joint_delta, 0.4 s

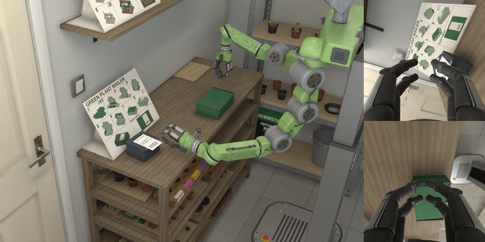R joints 4 27 58 22 134 137 -55, 626 -204 140, -2 11 -99, -100 -2 2, 6, tips 19 -11 147, 18 11 147, -18 11 147, -18 -11 147. L joints 48 -4 27 71 106 -62 -51, 596 464 151, 100 -10 2, -1 -31 -95, 26, tips 18 21 147, 18 -21 146, -18 -21 147, -18 21 147. Torso joints 747. Base. Camera -250 1897 1306, 40 -74 -55, -87 -49 2

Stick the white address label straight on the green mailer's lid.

R501500500500500500499501t500500500i500501500m500500500r500500500 L548606505435451290495501t500500500i500500500m500500500r500500500 B500500500
